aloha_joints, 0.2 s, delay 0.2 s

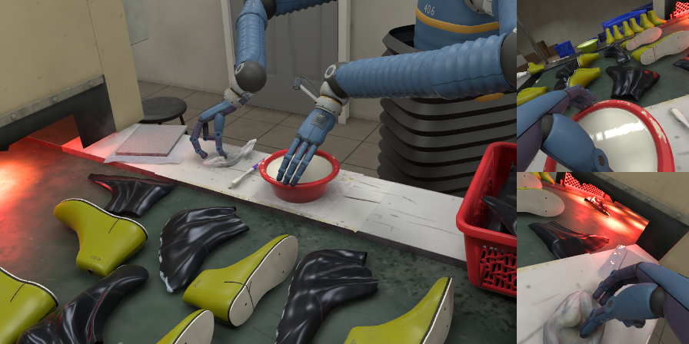R joints 82 22 -97 98 -147 73 -66, 771 81 777, 14 28 -95, 94 -33 4, 40, tips 15 14 144, 24 69 142, 6 69 142, -9 31 70. L joints 97 63 -116 133 -149 87 -34, 608 314 828, 36 -17 -92, -52 -85 -5, 116, tips 15 50 122, 23 -135 125, 6 -135 125, -10 -136 120. Torso joints 332. Camera 888 1418 1452, -15 -86 -49, -97 21 -7
[1.688, 1.093, -2.022, 2.318, -2.596, 1.520, -0.587, 1.00, 0.015, 0.050, 0.122, 0.023, -0.135, 0.125, 0.006, -0.135, 0.125, -0.010, -0.136, 0.120, 1.424, 0.392, -1.700, 1.718, -2.557, 1.273, -1.156, 0.34, 0.015, 0.014, 0.144, 0.024, 0.069, 0.142, 0.006, 0.069, 0.142, -0.009, 0.031, 0.070, 0.332]

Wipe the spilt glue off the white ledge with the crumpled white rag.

[1.681, 1.091, -2.028, 2.315, -2.613, 1.516, -0.585, 1.00, 0.011, 0.046, 0.125, 0.023, -0.135, 0.125, 0.006, -0.135, 0.125, -0.012, -0.133, 0.123, 1.423, 0.343, -1.698, 1.676, -2.553, 1.281, -1.155, 0.35, 0.013, 0.014, 0.144, 0.024, 0.069, 0.142, 0.006, 0.070, 0.142, -0.009, 0.032, 0.070, 0.331]
